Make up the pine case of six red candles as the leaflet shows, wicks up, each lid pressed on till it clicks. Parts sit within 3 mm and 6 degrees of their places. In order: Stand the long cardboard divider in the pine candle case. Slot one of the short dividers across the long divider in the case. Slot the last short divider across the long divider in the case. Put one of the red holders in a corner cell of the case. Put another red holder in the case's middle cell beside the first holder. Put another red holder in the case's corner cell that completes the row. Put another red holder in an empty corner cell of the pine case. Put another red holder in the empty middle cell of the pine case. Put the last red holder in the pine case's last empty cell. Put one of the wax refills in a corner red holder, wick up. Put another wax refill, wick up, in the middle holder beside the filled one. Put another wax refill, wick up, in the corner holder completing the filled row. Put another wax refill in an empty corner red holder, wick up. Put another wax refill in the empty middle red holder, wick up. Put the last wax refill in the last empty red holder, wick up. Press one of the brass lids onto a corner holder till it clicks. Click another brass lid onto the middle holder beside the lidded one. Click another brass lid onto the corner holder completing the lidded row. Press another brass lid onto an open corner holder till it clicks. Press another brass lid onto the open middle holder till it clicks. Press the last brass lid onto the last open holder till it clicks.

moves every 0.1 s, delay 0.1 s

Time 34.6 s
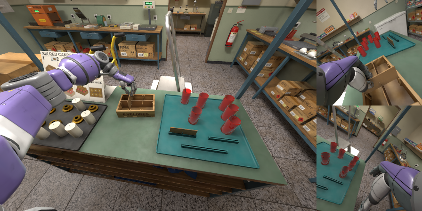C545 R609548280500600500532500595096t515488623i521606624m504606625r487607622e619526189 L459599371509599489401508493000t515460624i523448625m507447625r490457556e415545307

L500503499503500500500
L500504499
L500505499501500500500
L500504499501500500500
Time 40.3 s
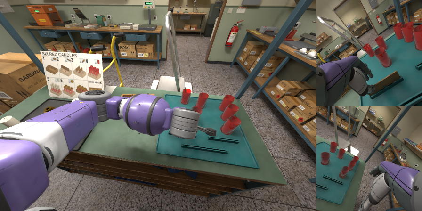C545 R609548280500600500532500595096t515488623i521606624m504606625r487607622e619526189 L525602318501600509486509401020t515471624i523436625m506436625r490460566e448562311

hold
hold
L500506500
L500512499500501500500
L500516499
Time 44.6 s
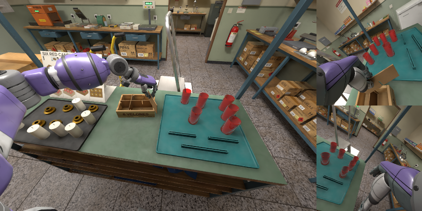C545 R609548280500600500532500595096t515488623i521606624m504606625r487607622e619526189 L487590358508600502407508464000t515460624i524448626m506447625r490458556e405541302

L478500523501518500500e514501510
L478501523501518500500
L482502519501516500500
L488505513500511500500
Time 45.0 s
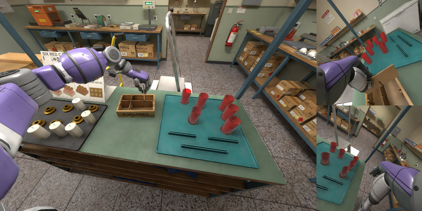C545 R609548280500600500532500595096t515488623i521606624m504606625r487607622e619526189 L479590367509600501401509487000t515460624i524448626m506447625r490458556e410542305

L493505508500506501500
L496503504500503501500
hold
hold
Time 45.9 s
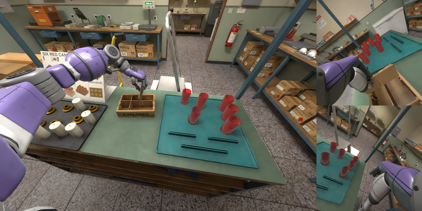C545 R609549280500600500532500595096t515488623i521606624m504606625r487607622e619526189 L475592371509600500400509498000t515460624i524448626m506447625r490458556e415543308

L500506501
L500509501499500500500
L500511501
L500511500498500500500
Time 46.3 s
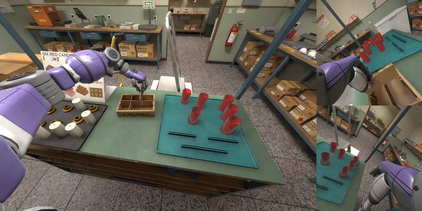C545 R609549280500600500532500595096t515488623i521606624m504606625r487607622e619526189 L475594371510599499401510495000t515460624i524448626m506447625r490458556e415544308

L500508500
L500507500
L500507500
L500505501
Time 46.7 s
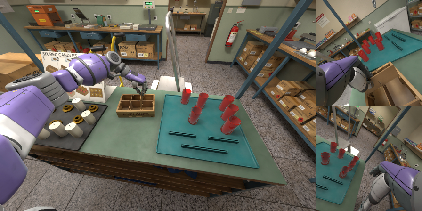C545 R609549280500600500532500595096t515488623i521606624m504606625r487607622e619526189 L475598371510599498401510495000t515460624i524448626m506447625r490458556e417546308

L500503501501500500500
L500502500502500500500
L500503499503500500500
L500504499
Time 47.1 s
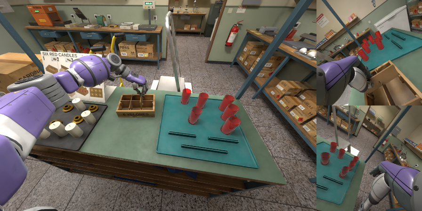C545 R609549280500600500532500595096t515488623i521606624m504606625r487607622e619526189 L475600371510599499401510495000t515460624i524448626m506447625r490458556e417547308

L500504499501500500500
L500503500
L500502500
hold
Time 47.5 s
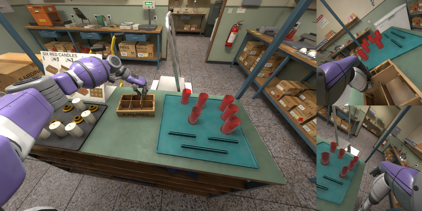C545 R609549280500600500532500595096t515488623i521606624m504606625r487607622e619526189 L475602371510599501401511495000t515460624i524448626m506447625r490458556e416548307

hold
hold
L500507500
L500514499
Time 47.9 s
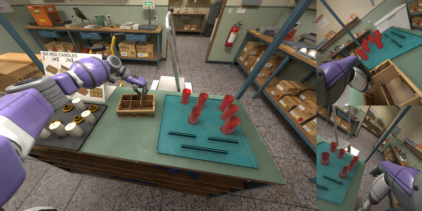C545 R609549280500600500532500595096t515488623i521606624m504606625r487607622e619526189 L475602371511599501401511495000t515460624i524448626m506447625r490458556e416548307

L500517499
L500515500
L500512500e501502501
L500508500e500500501
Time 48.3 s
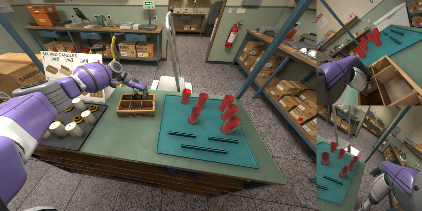C545 R609549280500600500532500595096t515488623i521606624m504606625r487607622e619526189 L475609371511599501401511495000t515460624i524448626m506447625r490458556e417551307

L499504500
L500502500
hold
hold
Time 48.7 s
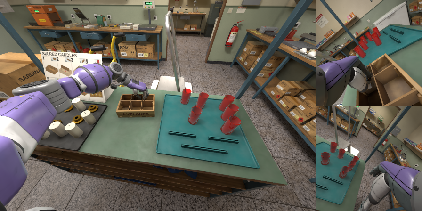C545 R609548280500600500532500595096t515488623i521606624m504606625r487607622e619526189 L475610371511599501401511495000t515460624i524448626m506447625r490458556e417550307

hold
R504500492500502500500 Lt502489497i499506498m500505498
R509500483500504500500 Lt500501500i500501500m500501500
R513500474500506500500 Li500499500m500499500
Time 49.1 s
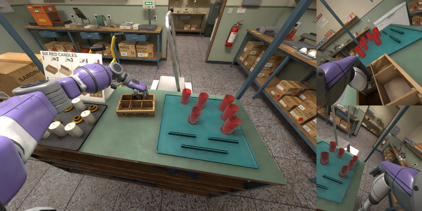C545 R610548278500600500534500594096t515488623i521606624m504606625r487607622e619526187 L475610371511599501401511495000t515461624i524448626m507447625r490458556e417550307

R517500467500508500500 Lt500501500i499498500m500498500
R520500461500509500500 L500501500t500501500i500497500m500497500
R521500459500510500500 L500498500t500502500i500497500m500497500
R519500462500509500500 L500489500t500509500i500489500m500491500r500501504
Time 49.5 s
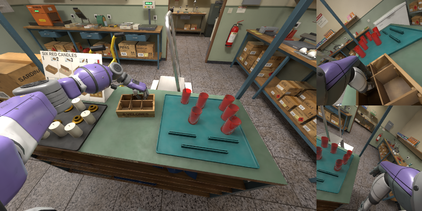C545 R619548261500600500547500588096t515488623i521606624m504606625r487607622e611530170 L475610371511599501401511495004t515463624i524445626m507444625r490458556e417550307

R517500466499508500500e484509476 L501480500500499500500t500514500i500484500m500486500r500501505
R514500474499506500500e488507484 L506471503500495501500t500518500i500482499m500483500r500501505
R509500483500504500500e491504489 L513468506500492501500t500519500i500482499m500482500r500501506
R505501491e495504494 L521476509499488502500t500519500i500482500m500482500r500501505
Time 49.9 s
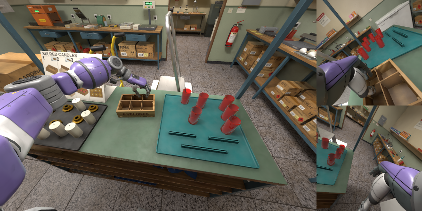C545 R625548249500600500555500583096t515488623i521606624m504606625r487607622e605533161 L478598372509600502401510489040t515481624i524426625m507426625r490459562e415545307

Re499502500 L527488512498484502500t500514500i500486500m500485500
L530495513499482502500
R500500501 L530498513499482503500r500500501
L529496513499482503500i500499500
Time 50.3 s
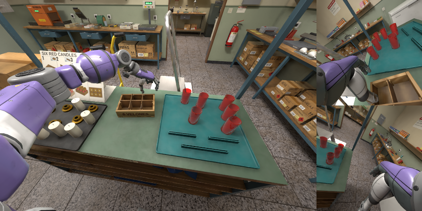C545 R625548248500600500555500583096t515488623i521606624m504606625r487607622e605533161 L488595376506600501406506467067t515495624i524413625m507412625r490460565e419543310

L529497512499482502500
L528497512500483502500
L527497512500484502500
L522498510499486502500e523491507
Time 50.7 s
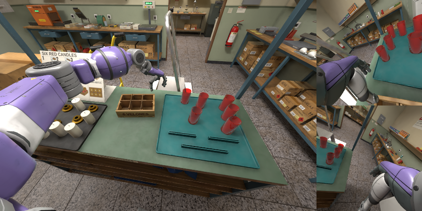C545 R625548248500600500555500583096t515488623i521606624m504606625r487607622e605533161 L502593383501600501419501442069t515495624i524412625m507411625r490460566e431539315

L517499507499489502500
L509499504
hold
hold
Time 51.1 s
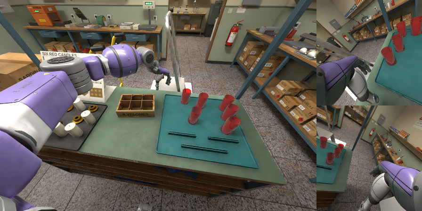C545 R625549248500600500555500583096t515488623i521606624m504606625r487607622e605533161 L506594385499600500425499434069t515495624i524412625m507411625r490460566e436538317

hold
hold
B501496495
B503490488
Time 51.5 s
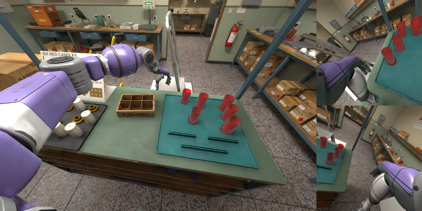C545 R625548248500600500555500583096t515488623i521606624m504606625r487607622e605533161 L506593385500600500425500434069t515495624i524412625m507411625r490460566e436538317

B506484479
B508478471
B509473464
B510469460
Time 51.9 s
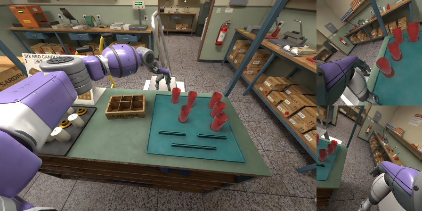C545 R625548248500600500555500583096t515488623i521606624m504606625r487607622e605533162 L507594385500600500425500434069t515495624i524412625m507411625r490460566e434538316

B511467457
B511465455
B511465454
B511466456
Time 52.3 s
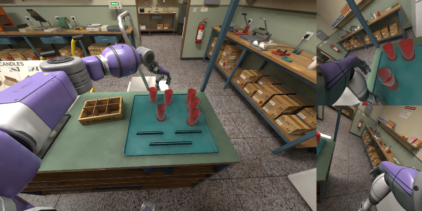C545 R625548248500600500555500583096t515488623i521606624m504606625r487607622e604533163 L507594385500600500425500434069t515495624i524412625m507411625r490460566e433538315

B510470461
B508474465
B506480472
B505486481
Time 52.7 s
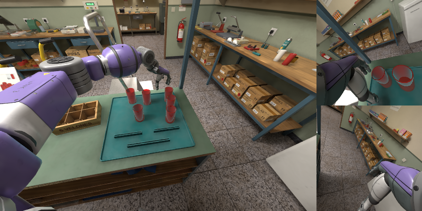C545 R625549248500600500555500583096t515488623i521606624m504606625r487607622e604533162 L506594385499600500425499434069t515495624i524412625m507411625r490460566e434538316

B503492489
hold
hold
hold
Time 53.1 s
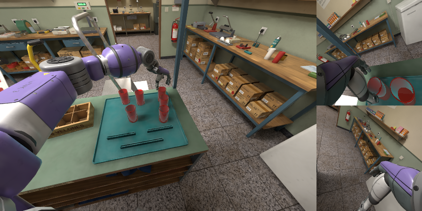C545 R625549248500600500555500583096t515488623i521606624m504606625r487607622e605533161 L506594385499600500425499434069t515495624i524412625m507411625r490460566e436538317

hold
hold
hold
hold
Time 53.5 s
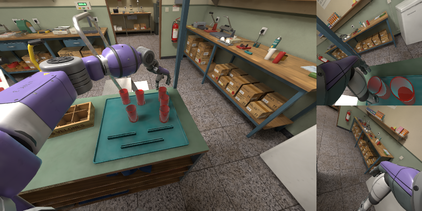C545 R625548248500600500555500583096t515488623i521606624m504606625r487607622e605533161 L506593385499600500425500434069t515495624i524412625m507411625r490460566e436538317

hold
L500506500
L501513500
L500519499
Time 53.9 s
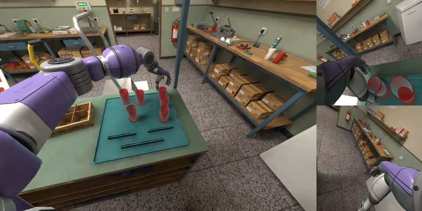C545 R625548248500600500555500583096t515488623i521606624m504606625r487607622e605533161 L506595385500600500425500434069t515495624i524412625m507411625r490460566e436538317

L500519500
L500515500
L500510500
L500505500
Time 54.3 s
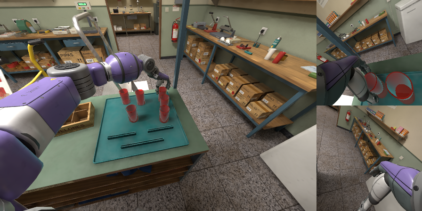C545 R625548248500600500555500583096t515488623i521606624m504606625r487607622e605533161 L507602384500600500425499434069t515495624i524412625m507411625r490460566e438542316

L500502500
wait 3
Lt500495500i500505500m500505500
hold
Lt500495500i500505500m500505500
